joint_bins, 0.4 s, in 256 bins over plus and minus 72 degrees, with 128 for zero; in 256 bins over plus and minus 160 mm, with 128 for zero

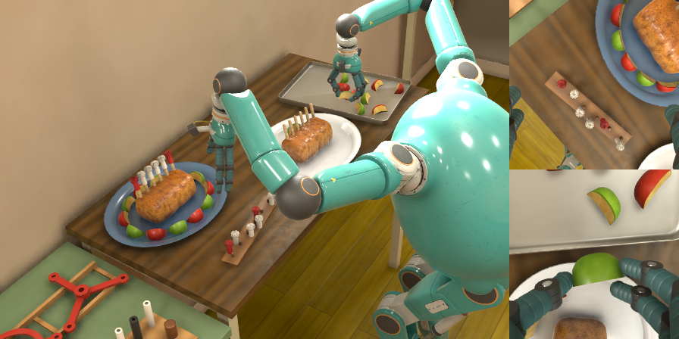R joints 142 81 -97 120 -67 84 61, 430 -205 949, -1 -1 -100, -100 -7 1, 37, tips 0 -27 146, 12 30 147, -12 22 146. L joints 147 107 -85 102 -78 110 -15, 438 449 1091, 18 11 -98, 75 -66 7, 126, tips 0 75 145, 12 -74 147, -12 -74 147. Torso joints 365. Base. Camera -394 1415 2048, 47 -64 -61, -83 -56 -6

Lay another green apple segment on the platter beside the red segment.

122 105 123 121 122 114 165 44 128 128 128 128 128 128 128 128 128 128 128 128 128 128 128 128 255 128 128 128 128 128 128 128 128 128 128 128 128 128
